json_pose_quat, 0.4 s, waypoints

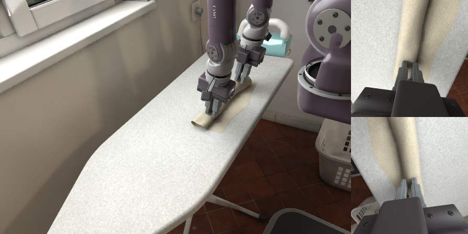R 383 -85 932, 22 7 -97, 98 1 22, 12. L 383 103 919, 22 -6 -97, -98 -2 -21, 12. Base. Camera -9 702 1445, 54 -59 -60, -79 -60 -12
{"right": {"position": [0.383, -0.085, 0.932], "rotation": [0.054, 0.698, 0.707, 0.100], "gripper": 0.012}, "left": {"position": [0.383, 0.103, 0.919], "rotation": [0.056, -0.709, 0.697, -0.097], "gripper": 0.012}, "base": [0.000, 0.000, 0.000]}

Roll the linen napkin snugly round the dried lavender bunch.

{"right": {"position": [0.375, -0.085, 0.929], "rotation": [0.050, 0.698, 0.707, 0.101]}, "left": {"position": [0.375, 0.103, 0.915], "rotation": [0.053, -0.709, 0.697, -0.094]}}
